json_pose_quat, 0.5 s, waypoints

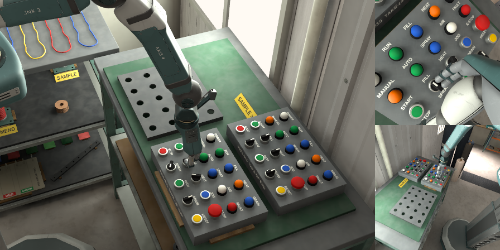R 499 -246 122, 16 58 -80, -22 -77 -60, 79, tips 15 0 125, 21 94 126, 4 94 125. Camera -113 -1072 1276, 41 56 -72, 82 -58 2
{"arm": {"position": [0.499, -0.246, 0.122], "rotation": [0.315, -0.939, 0.130, -0.042], "gripper": 0.079, "thumb": [0.015, 0.000, 0.125], "index": [0.021, 0.094, 0.126], "middle": [0.004, 0.094, 0.125]}}

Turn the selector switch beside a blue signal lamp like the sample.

{"arm": {"position": [0.487, -0.247, 0.146], "rotation": [0.317, -0.946, 0.059, -0.019]}}
